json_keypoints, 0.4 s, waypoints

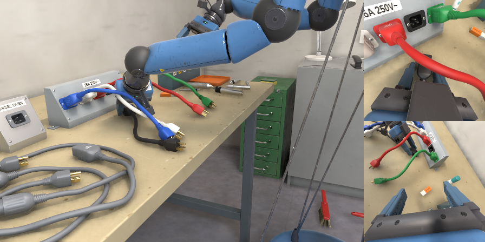R 546 -47 165, 34 64 -69, 92 -7 39, 94. L 571 235 20, 58 -41 -71, -58 -81 -1, 48. Camera -82 947 291, 52 -79 -31, -84 -55 -1
{"right": {"points": [504.6, -124.2, 247.8, 493.4, -43.4, 142.9, 598.0, -51.5, 187.5]}, "left": {"points": [501.4, 284.3, 105.1, 550.8, 207.6, 20.0, 590.5, 262.9, 20.5]}}

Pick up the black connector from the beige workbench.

{"right": {"points": [504.9, -123.4, 247.8, 493.8, -42.7, 142.9, 598.3, -50.6, 187.7]}, "left": {"points": [501.6, 284.9, 105.9, 564.9, 227.5, 21.0, 576.6, 243.7, 21.1]}}
